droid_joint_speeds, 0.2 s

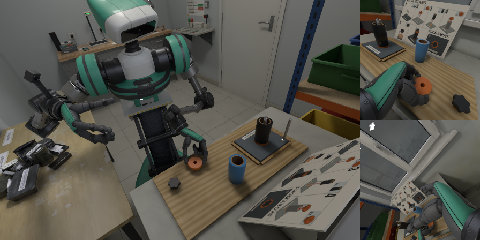R joints 21 60 8 133 -96 49 -85, 470 -148 344, 17 98 -12, 95 -19 -24, 96, tips 15 -12 123, 21 106 124, 4 106 125, -13 107 122, -28 104 102. L joints 20 22 -45 125 -26 -92 119, 491 80 46, 61 -34 -71, -49 -87 0, 36, tips 15 -11 124, 15 -80 125, 6 -44 74, -10 -40 66, -21 -39 60. Torso joints 228. Camera 909 -77 591, -77 22 -60, 36 92 -13

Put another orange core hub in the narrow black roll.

[0.00, 0.00, 0.00, 0.00, 0.00, 0.00, 0.00, 0.00, 0.000, 0.000, 0.000, 0.000, 0.000, 0.000, 0.000, 0.000, 0.000, 0.000, 0.000, 0.000, 0.000, 0.000, 0.000, 0.00, 0.00, 0.00, 0.00, 0.00, 0.00, 0.00, 0.78, 0.005, -0.031, -0.002, 0.004, 0.034, -0.002, 0.000, 0.000, -0.012, 0.003, 0.000, -0.017, 0.002, 0.000, -0.012, 0.000]
